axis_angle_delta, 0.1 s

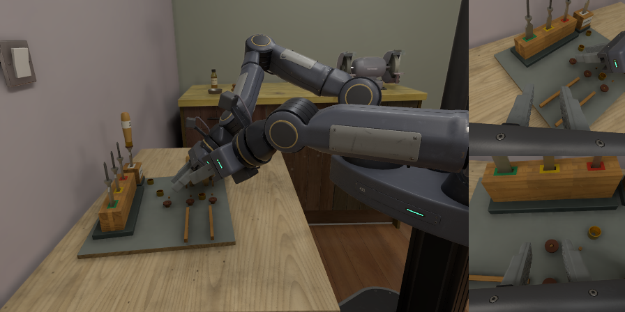R 572 -358 80, 71 -24 -67, -32 -95 0, 36. L 594 -139 191, 32 -77 -55, -92 -38 0, 31. Base. Camera 833 378 436, -48 -80 -35, -85 52 -3

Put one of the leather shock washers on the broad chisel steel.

right position: -4.5 2.0 -1.4; rotation: -0.31 -0.61 0.73 2.5
left position: 0.0 0.0 0.0
base: 0.0 0.0 0.0
